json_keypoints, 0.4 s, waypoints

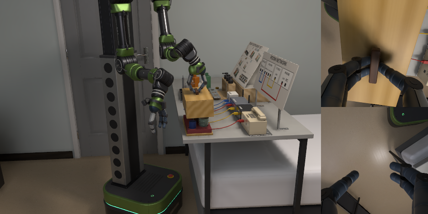R 395 -449 110, 0 0 -100, 4 100 0, 59, tips 0 -39 145, 12 37 146, -12 37 147. L 458 -118 215, -3 -2 -100, 88 48 -3, 9, tips 0 13 144, 12 -13 146, -12 -13 146. Base. Camera 1064 -1633 654, -46 83 -31, 88 47 -4
{"right": {"points": [395.1, -449.2, 230.2, 393.6, -488.0, 110.0, 396.4, -409.3, 110.4], "thumb": [0.0, -38.8, 145.0], "index": [11.5, 36.8, 146.4], "middle": [-11.5, 37.3, 146.5]}, "left": {"points": [461.2, -116.2, 335.1, 471.0, -111.0, 214.7, 445.2, -125.2, 215.6], "thumb": [0.0, 13.3, 143.8], "index": [11.5, -13.2, 145.9], "middle": [-11.5, -13.3, 146.2]}, "base": [0.0, 0.0, 0.000]}

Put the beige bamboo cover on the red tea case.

{"right": {"points": [394.2, -448.0, 230.2, 393.6, -488.1, 110.4, 396.4, -409.0, 110.1], "thumb": [0.0, -38.2, 145.1], "index": [11.5, 37.1, 146.4], "middle": [-11.5, 37.7, 146.5]}, "left": {"points": [458.2, -117.4, 277.9, 467.0, -113.0, 157.9, 449.5, -122.6, 158.0], "thumb": [0.0, -13.1, 129.4], "index": [11.5, 8.3, 135.6], "middle": [-11.5, 10.7, 134.2]}, "base": [0.1, 0.4, -0.001]}
